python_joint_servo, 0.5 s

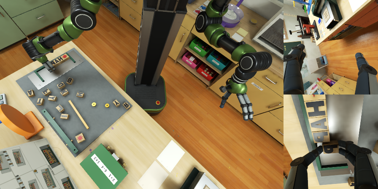R joints 79 23 41 -43 -50 -99, 122 -731 41, 1 3 -100, 72 70 3, 35, tips 0 -26 145, 12 26 146, -12 26 146. L joints 10 -12 124 0 -100 -1, 495 294 301, 77 14 -62, -61 -9 -78, 126, tips 0 75 145, 12 -74 147, -12 -74 147. Torso joints 816. Base. Camera 679 -203 869, -41 10 -91, 2 99 10
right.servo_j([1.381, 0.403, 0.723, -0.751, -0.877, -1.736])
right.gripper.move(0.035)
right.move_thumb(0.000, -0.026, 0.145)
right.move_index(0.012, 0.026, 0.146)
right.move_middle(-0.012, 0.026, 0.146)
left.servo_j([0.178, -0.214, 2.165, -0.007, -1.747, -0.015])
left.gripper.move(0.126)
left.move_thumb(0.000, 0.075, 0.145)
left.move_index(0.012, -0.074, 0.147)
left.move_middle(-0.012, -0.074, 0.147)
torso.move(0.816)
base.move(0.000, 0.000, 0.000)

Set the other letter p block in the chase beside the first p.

right.servo_j([1.385, 0.411, 0.688, -0.767, -0.853, -1.714])
right.gripper.move(0.020)
right.move_thumb(0.000, -0.016, 0.142)
right.move_index(0.012, 0.018, 0.143)
right.move_middle(-0.012, 0.018, 0.145)
